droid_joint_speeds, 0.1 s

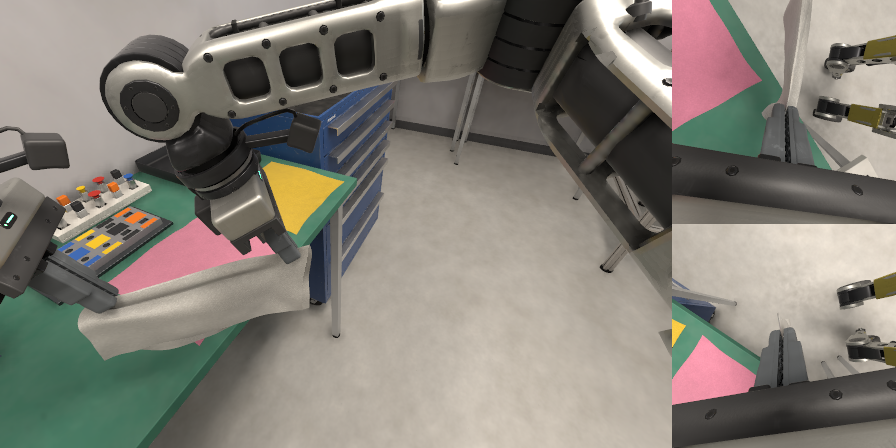R joints 111 12 -103 97 106 -101 -9, 390 -66 201, 0 -37 -93, -100 0 0, 2. L joints 129 49 -126 116 -55 58 -40, 390 134 201, 0 -38 -93, -100 0 0, 2. Torso joints 402. Base. Head -20 40. Camera 120 -29 465, 72 -26 -64, -34 -94 0

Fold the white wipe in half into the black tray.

[0.00, 0.00, 0.00, 0.00, 0.00, 0.00, 0.00, 0.96, 0.00, 0.00, 0.00, 0.00, 0.00, 0.00, 0.00, 0.98, 0.000, 0.004, 0.000, -0.12, 0.00, 0.00]
